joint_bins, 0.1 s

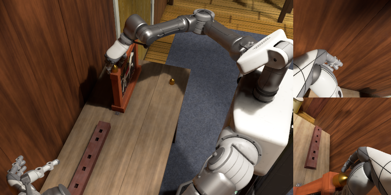R joints 59 56 -47 112 73 -63 -8, 676 -153 313, 23 -7 -97, 38 93 2, 32, tips 13 17 134, 16 85 136, 7 47 75, -11 45 66. L joints 31 52 27 104 86 -94 71, 619 436 487, 12 -91 -40, -92 -25 29, 104, tips 9 10 133, 25 -112 135, 7 -113 135, -11 -113 131. Torso joints 799. Base. Camera 155 692 1305, 25 -58 -78, -92 -39 0

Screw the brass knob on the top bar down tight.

131 126 129 119 142 123 124 91 128 128 128 128 128 128 128 128 128 128 127 129 128 128 128 128 128 128 128 255 128 128 128 128 128 128 128 128 128 128 128 128 128 128 128 128
